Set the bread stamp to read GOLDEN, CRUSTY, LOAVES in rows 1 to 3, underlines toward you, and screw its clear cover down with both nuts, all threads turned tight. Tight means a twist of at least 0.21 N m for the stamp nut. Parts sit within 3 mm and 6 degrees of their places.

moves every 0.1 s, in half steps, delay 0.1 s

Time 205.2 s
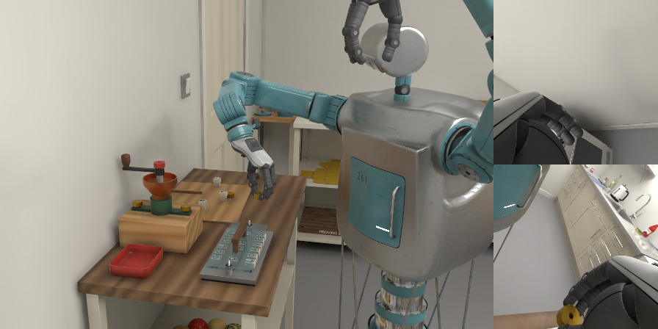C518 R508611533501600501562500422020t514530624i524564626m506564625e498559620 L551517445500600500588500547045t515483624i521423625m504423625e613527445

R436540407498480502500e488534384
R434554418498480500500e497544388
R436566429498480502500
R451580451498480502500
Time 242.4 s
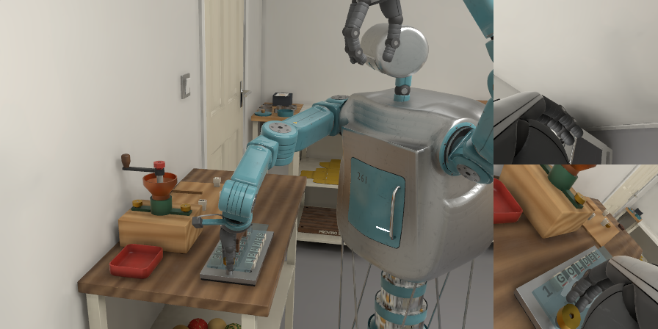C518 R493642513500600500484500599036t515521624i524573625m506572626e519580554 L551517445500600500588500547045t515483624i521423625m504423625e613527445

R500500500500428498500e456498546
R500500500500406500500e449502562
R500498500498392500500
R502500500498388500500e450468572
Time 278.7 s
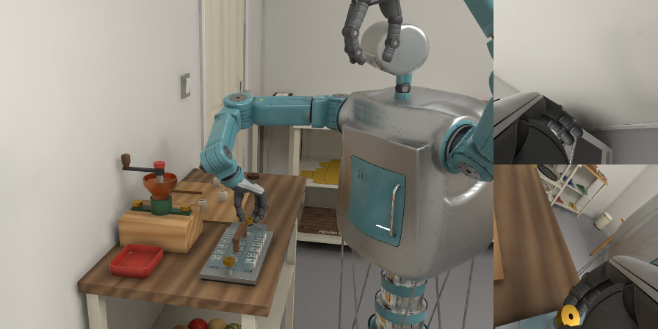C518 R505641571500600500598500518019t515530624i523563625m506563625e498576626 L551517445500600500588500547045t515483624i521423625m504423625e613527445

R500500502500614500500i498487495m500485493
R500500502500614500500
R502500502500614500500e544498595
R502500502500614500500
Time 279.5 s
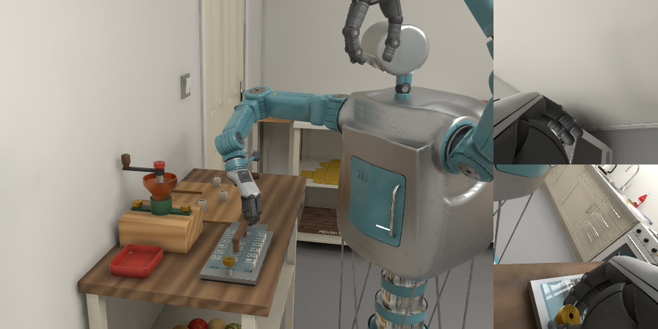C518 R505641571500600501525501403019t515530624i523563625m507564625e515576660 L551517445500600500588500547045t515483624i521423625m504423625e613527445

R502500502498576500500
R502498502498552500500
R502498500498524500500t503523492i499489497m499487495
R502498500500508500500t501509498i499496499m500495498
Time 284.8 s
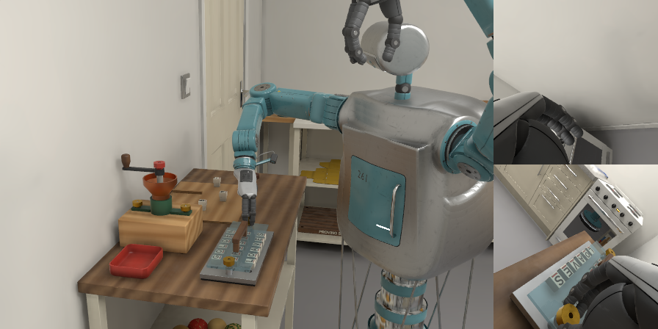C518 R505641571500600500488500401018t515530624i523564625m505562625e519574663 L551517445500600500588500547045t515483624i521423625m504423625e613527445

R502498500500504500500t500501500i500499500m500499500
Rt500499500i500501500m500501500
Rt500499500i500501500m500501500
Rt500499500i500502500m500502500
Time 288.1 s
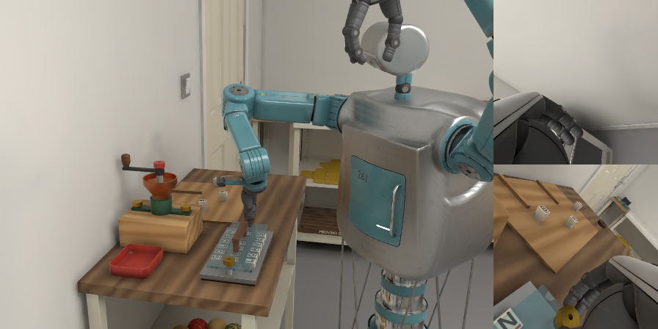C518 R505641571500600500523500597020t514528624i524563626m506562625e496568610 L551517445500600500588500547045t515483624i521423625m504423625e613527445

R498500500500614500500t504524492i498488496m499490495e501514543
R498500502500614500500t505526491i497486495m499488495
R498500502500614500500t506528489i497484494m500487494
R498500502500614500500t506529488
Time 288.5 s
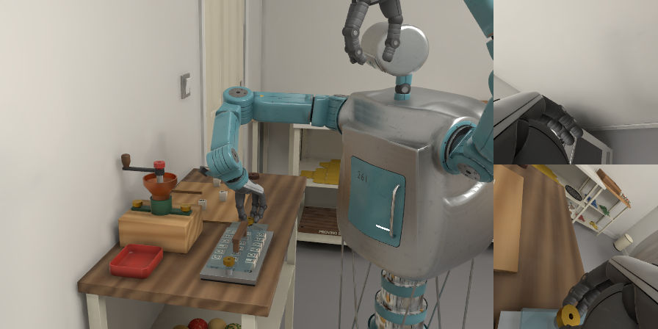C518 R505641571500600500592500539018t513530624i524563626m506562625e496571620 L551517445500600500588500547045t515483624i521423625m504423625e613527445

R498500502500614500500e520506586
R498500502500614500500
R498500502498614500500
R501500504498612500500e543500599
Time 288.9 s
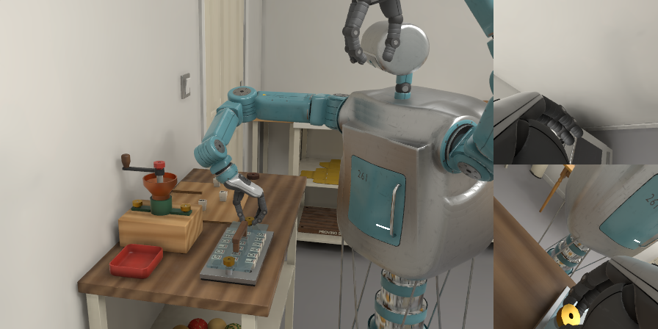C518 R505642571500600500591500459018t513530624i524563626m506562625e502573638 L551517445500600500588500547045t515483624i521423625m504423625e613527445

R501500504500612500500
R501500504500612500500t507528489i497483494
R501500504500610502500
R503500504498598502500e550496563
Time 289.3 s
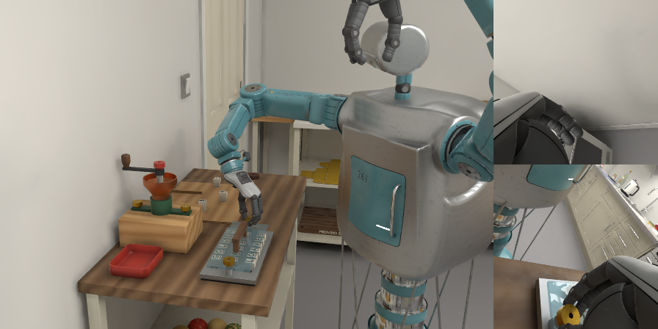C518 R504642571500600501542501409018t514530624i524564626m506562625e512573656 L551517445500600500588500547045t515483624i521423625m504423625e613527445

R503500504498586500500
R503500504498576500500
R504500501498554500500
R504498501498526500500t505525491i498484494m499488494
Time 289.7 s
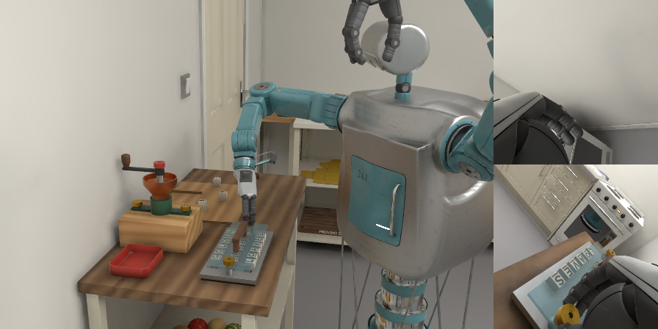C518 R504642571500600500489500401018t515530624i524564626m506562625e518573663 L551517445500600500588500547045t515483624i521423625m504423625e613527445

R502498502500508500500t502512497i499493498m500494498
R504500499500502502500t500499500i500501500m501500500
Rm500501500
Rt500499500i500502500m500502500
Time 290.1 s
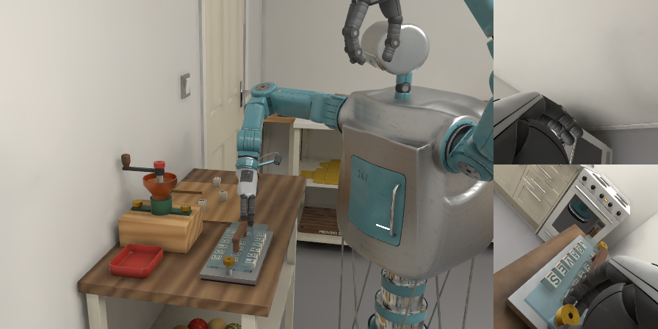C518 R505642571500600500484500401022t514528624i524565626m507564626e519573663 L551517445500600500588500547045t515483624i521423625m504423625e613527445

R502500502t501499500i500502500m500502500
Rt501497500i499504500m500503500
Rt501493500i500506500m500508500
Rt500494500m500508499
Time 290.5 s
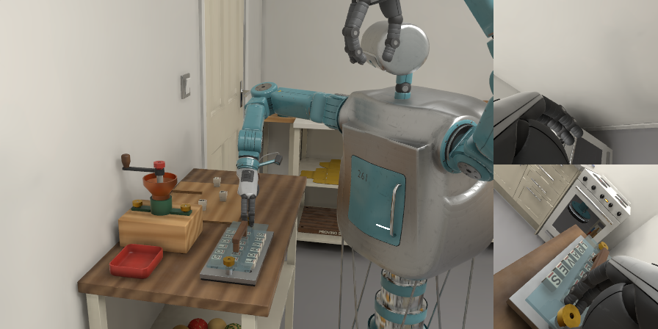C518 R505642571500600500485500401033t515523624i524571626m506570625e519573664 L551517445500600500588500547045t515483624i521423625m504423625e613527445

Rt500497500m500504499
R500500500502494500500i500500499
R500500500502468500500m500499500
R498500500500440500500
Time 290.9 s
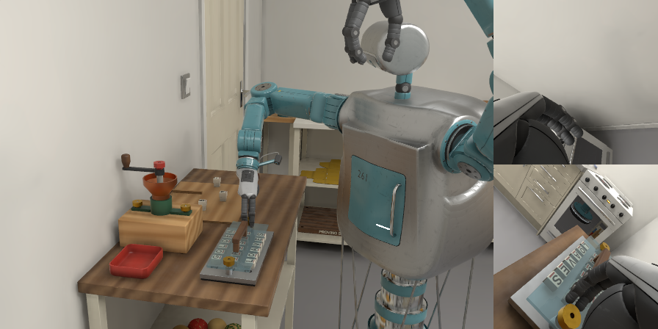C518 R505642572500600501500501400036t515522624i524571625m506572625e518573663 L551517445500600500588500547045t515483624i521423625m504423625e613527445

R496500499500424500500
R500500498500410500500
R502498498500396500500
R502498498498388500500
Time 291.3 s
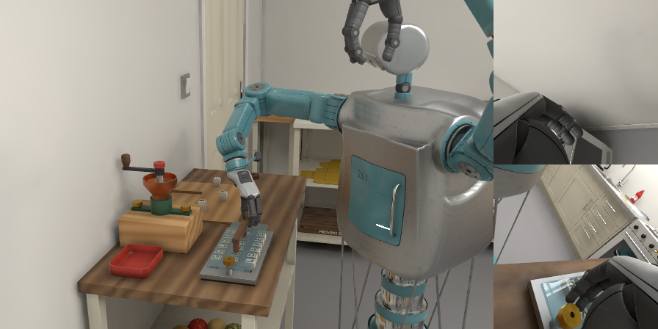C518 R505641571500600501563501422035t515522624i524571625m506572625e510573654 L551517445500600500588500547045t515483624i521423625m504423625e613527445

R500500498498386500500
R500502498500386500500
R500500500502386500500e458500405
R500500500500386500500
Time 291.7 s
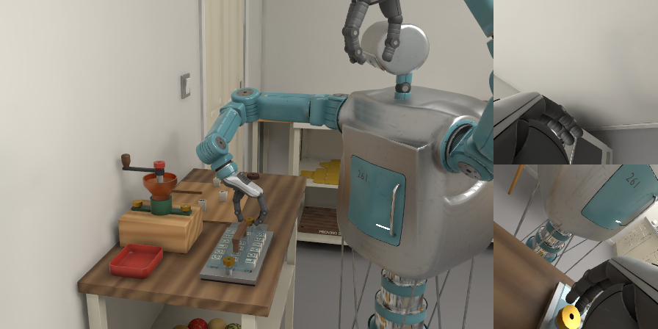C518 R505641571500600500600500494035t515522624i524571625m506572625e500574635 L551517445500600500588500547045t515483624i521423625m504423625e613527445

R500500500500386502500e473490410
R502500500500386502500e480482414
R500500500500388502500
R500500500500388502500e494486440
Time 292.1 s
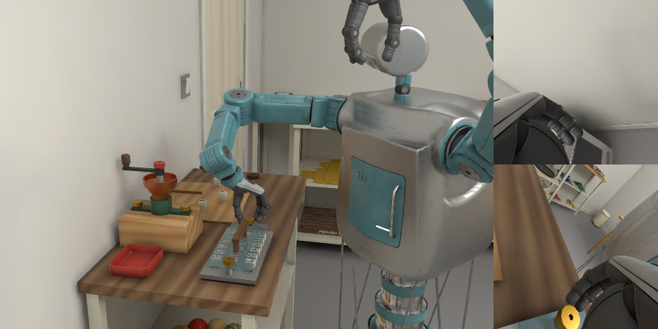C518 R505641571500600499572500569035t515522624i524571625m506572625e496572618 L551517445500600500588500547045t515483624i521423625m504423625e613527445

R500500500500386502500t500503500i500498500m500498500
R500500500500386502500t500505500i500496500m500496500e500484459
R502502500502394500500e500476471
R500500500502428500500t500504500i500496500m500496500e501472477
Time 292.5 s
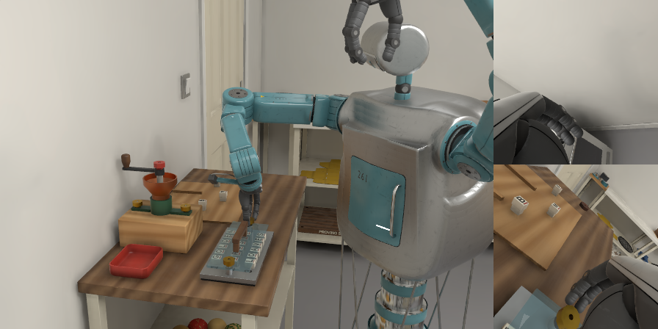C518 R505641571500600500509500600028t515526624i524568625m506569625e496568609 L551517445500600500588500547045t515483624i521423625m504423625e613527445

R500500500500466500500t500504500i500496500m500496500
R500500500500492500500t500504500i500496500m500496500e501486496
R500500500500510500500t500499500i500498500m500496500
R500500500500550500500i500501500m500496501
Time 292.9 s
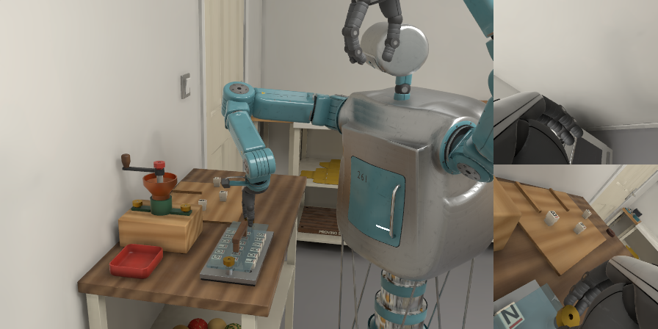C518 R505641571500600500496500600023t515527625i524565625m506565625e496565608 L551517446500600500588500547045t515483624i521423625m504423625e613527445

R500500500500590500500t501506499i499498500m500499500
R498500498500610500500t502518495i499492498m500494497e499516533
R498500500500614500500t503528490i498487496m499489494
R498500500500614500500t504529489i498486495m499487494
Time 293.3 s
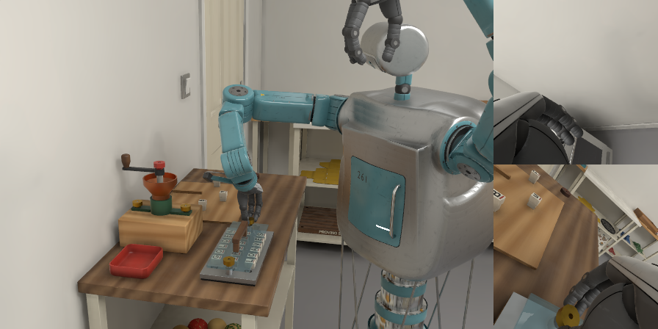C518 R505641571500600500571500570019t513530624i524564625m506563625e496569613 L551517445500600500588500547045t515483624i521423625m504423625e613527445

R498500502500614500500t505529489i498485495m499487494
R498500502500614500500e515508581
R498500502498616500500
R500500502498614500500t506528489e528502596
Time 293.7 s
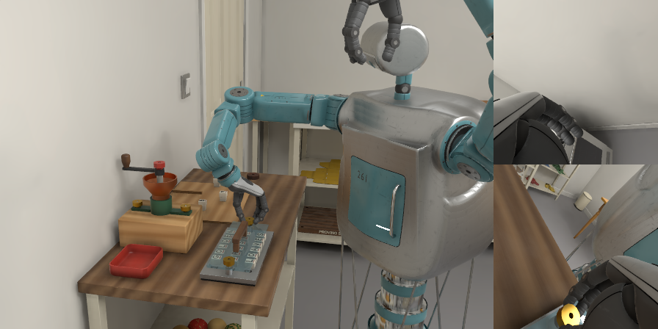C518 R505642571499600500600501495018t513530624i524564625m506563625e498572629 L551517445500600500588500547045t515483624i521423625m504423625e613527445

R500500502500614500500
R500500502500614500500
R500500502498614500500e550498592
R501500504498610500500
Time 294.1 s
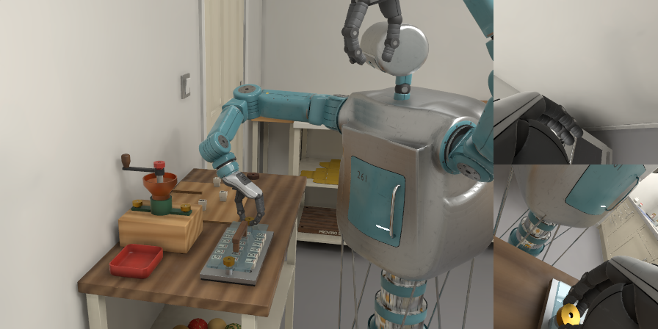C518 R504642571499600501572501430018t514531624i524564625m506563625e507572648 L551517445500600500588500547045t515483624i521423625m504423625e613527445

R501500504498606500500
R502500502500596500500
R502500502498584500500
R502500502498574500500
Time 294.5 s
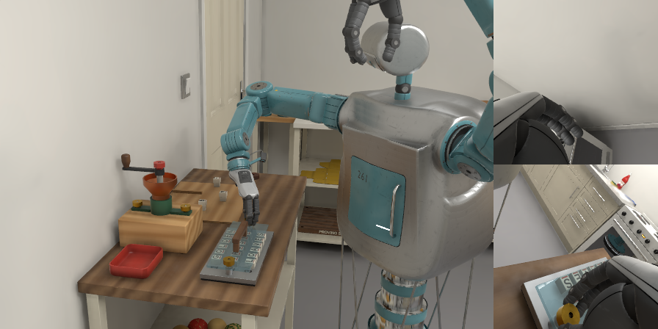C518 R504642571500600501510501401018t514531624i524564625m506563625e516572661 L551517445500600500588500547045t515483624i521423625m504423625e613527445

R502498500498552500500
R502498500498526500500t504524491i498487495m500489495
Rt502510497i499494498m500495498
R502498500500502500500t500499500i500501500m500501500
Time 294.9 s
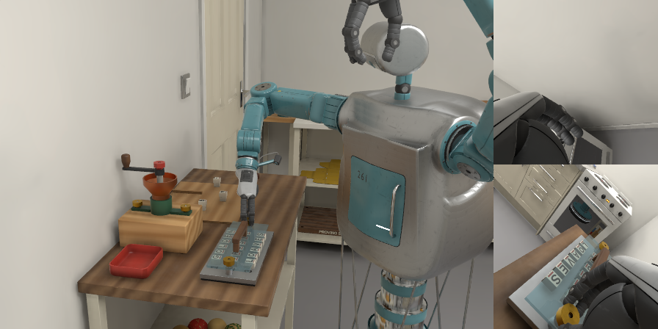C518 R504642571500600500485500401019t514530624i524564625m506563625e518573663 L551517445500600500588500547045t515483624i521423625m504423625e613527445

Ri500501500
Rt500499500i500502500m500502500
Rt500499500i500502500m500502500
Rt501496500i500504500m500504500
Rt501493500i500505500m500506500
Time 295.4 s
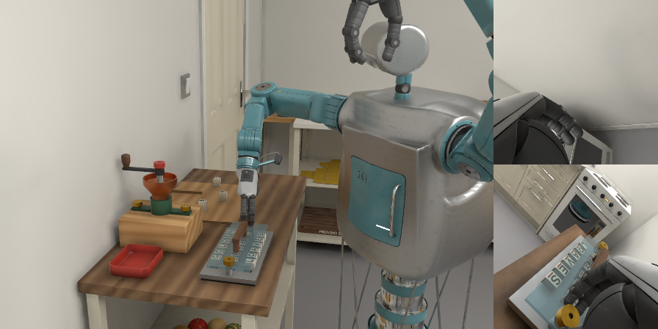C518 R505641571500600500485500401026t514527624i524568625m506567625e518573663 L551517445500600500588500547045t515483624i521423625m504423625e613527445

hold
Rt501497500
R500502500500490500500i499501500
R500502500500460500500
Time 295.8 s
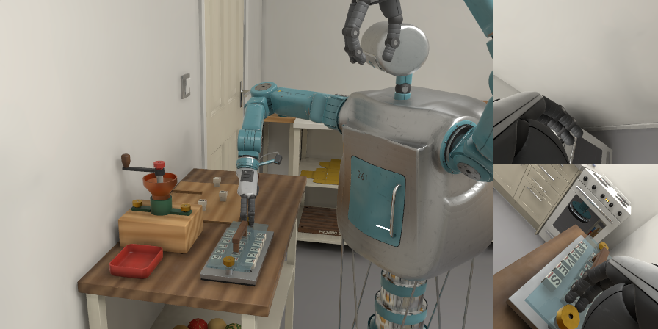C518 R505642571500600500491500400036t515521624i524572625m506572625e518573663 L551517445500600500588500547045t515483624i521423625m504423625e613527445

R500502500500436502500
R498500498500422502500e471506467
R498500498500408500500
R500498498500394498500
